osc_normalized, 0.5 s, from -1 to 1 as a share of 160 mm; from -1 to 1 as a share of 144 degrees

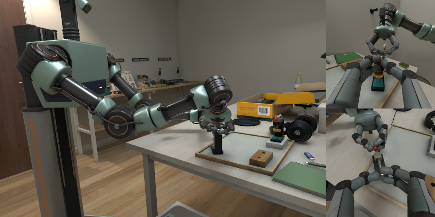R 635 -43 852, 3 67 -75, 100 -4 0, 1, tips 0 -10 129, 12 6 129, -12 10 131. L 623 29 855, 15 -99 5, -99 -15 0, 0, tips 0 10 145, 12 -7 146, -12 -7 146. Base. Camera 587 -872 1108, -18 96 -19, 98 18 -6

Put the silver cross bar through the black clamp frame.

[0.003, -0.004, 0.000, 0.000, 0.000, 0.000, 1.00, 0.000, -0.016, 0.012, 0.000, 0.013, 0.008, 0.000, 0.016, 0.011, -0.001, 0.004, 0.000, 0.000, 0.000, 0.000, 0.75, 0.000, 0.095, 0.027, 0.000, -0.098, 0.021, 0.000, -0.085, 0.021, 0.000, 0.000, 0.000]
